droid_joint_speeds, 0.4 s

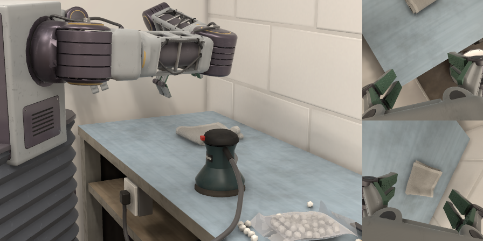R joints 84 31 -78 76 60 -89 -9, 754 -197 175, 37 -18 -91, 71 -58 40, 112. L joints 88 25 -84 67 96 -77 -19, 717 65 153, 8 -31 -95, -86 -50 9, 112. Torso joints 252. Camera -965 -812 518, 91 33 -24, 34 -94 0

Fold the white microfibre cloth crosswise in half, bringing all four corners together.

done
